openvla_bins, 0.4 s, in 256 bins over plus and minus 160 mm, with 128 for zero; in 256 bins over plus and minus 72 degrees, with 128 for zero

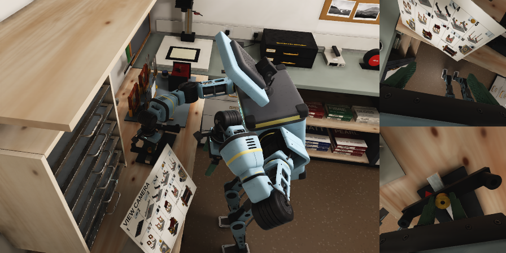R -203 119 1454, -3 74 68, -87 -35 34, 29. L 66 128 1077, -29 71 64, -4 -68 73, 110. Base. Camera 1175, 3 -73 -68

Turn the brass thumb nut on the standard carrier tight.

128 128 128 125 191 186 54 128 128 128 128 128 128 255 128 128 128
